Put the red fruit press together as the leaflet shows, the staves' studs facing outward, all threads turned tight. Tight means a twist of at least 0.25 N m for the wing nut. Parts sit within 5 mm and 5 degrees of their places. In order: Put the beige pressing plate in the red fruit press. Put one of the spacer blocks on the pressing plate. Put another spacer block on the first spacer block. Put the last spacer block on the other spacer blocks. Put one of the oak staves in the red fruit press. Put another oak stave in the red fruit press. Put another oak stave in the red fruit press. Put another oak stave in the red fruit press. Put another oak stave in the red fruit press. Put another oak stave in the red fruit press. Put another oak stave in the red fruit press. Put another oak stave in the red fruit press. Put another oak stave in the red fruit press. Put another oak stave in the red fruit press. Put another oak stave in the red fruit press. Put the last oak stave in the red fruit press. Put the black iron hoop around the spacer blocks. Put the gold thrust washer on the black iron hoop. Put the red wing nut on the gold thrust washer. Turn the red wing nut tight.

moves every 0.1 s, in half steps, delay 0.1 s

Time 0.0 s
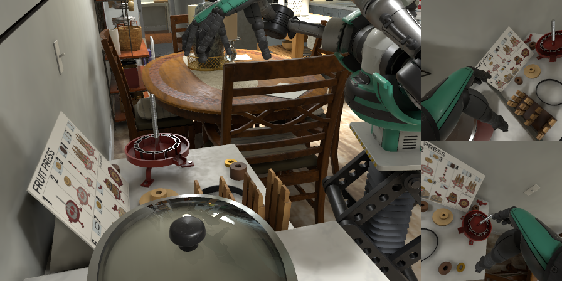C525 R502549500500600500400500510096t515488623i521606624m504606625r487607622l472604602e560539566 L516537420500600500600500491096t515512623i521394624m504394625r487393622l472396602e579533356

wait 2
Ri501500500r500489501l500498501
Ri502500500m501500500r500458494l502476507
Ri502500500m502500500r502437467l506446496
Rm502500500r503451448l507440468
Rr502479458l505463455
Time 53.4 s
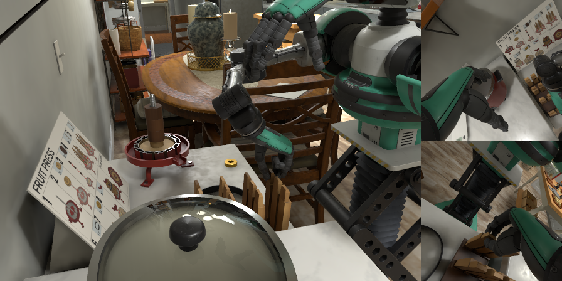C525 R538610434498600499597502523005t515536624i524556625m506555625r490540564l479539558e531561505 L534537391500600500597500524096t515512623i521394624m504394625r487393622l472396602e614532351

R501438502l500500498e497468502
R500424507501504502500r500500497l500500498e494448513
R488426528500520500500e486444543
R472436551500536500500t501519493r499500497l500501498e482460576
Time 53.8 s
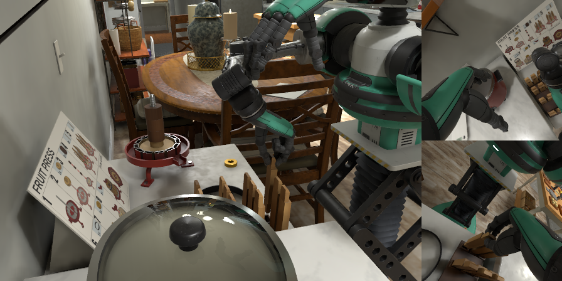C525 R538598434497600499597503522005t515536624i523556625m506555625r491540560l479540555e530554506 L534537390500600500597500524096t515512623i521394624m504394625r487393622l472396602e615532351

R456450572501552497500e483478601
R446462585501562497500r500501498l500501498e490490622
R443470592499568498500e500494630
R443476592500568500500e511504626
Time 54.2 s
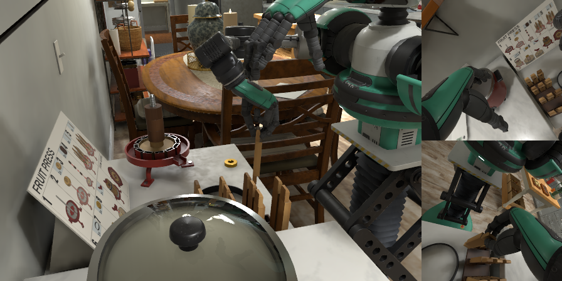C525 R530586448498600500599502487005t515536624i523556625m506555625r490541558l478541553e526548527 L534537391500600500597500524096t515512623i521394624m504394625r487393622l472396602e615532351

R443482589502568499500r499501499l500501498
R442486587501566497500
R444488586499566498500
R443490585500566500500r500501499
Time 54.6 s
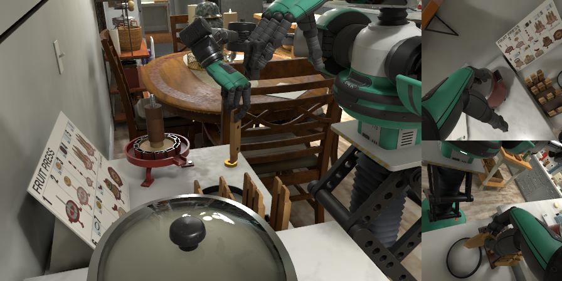C525 R517582468499600501580501440005t515536624i523556625m506555625r490542556l478542551e530549553 L534537391499600500597501524096t515512623i521394624m504394625r487393622l472396602e614533351

R444490582502568499500e547492584
R445490581500568500500e548490574
R444490579500566500500e552492569
R443492577500566500500
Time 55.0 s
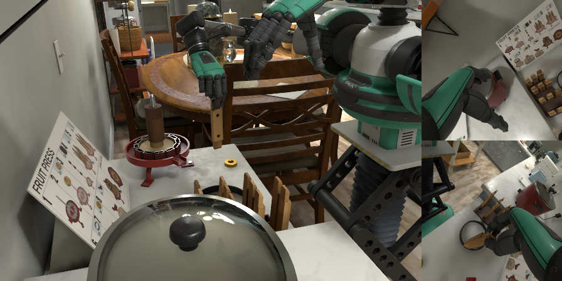C525 R505580486500600501540501408005t515536624i523556625m506555625r490543556l478542550e540548571 L534537391500600500597500523096t515512623i521394624m504394625r487393622l472396602e614532351

R444494575500566500500
R444496575500566500500
R444496575501568502500
R445496572501568502500
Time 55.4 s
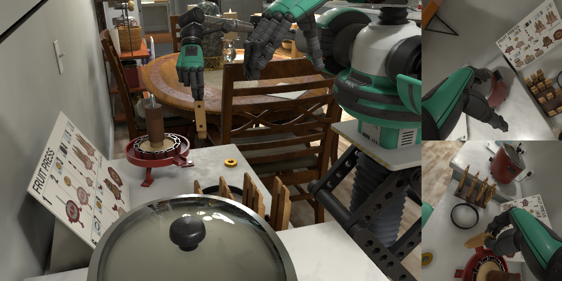C525 R492579502501600500491500400005t515536624i523556625m506555625r490543556l478542550e550547582 L534537391500600500597500524096t515512623i521394624m504394625r487393622l472396602e615532351

R447496568501566502500
R447496564501566502500
R447498559501566502500
R448500554501568502500t501519493m499489494r500501500
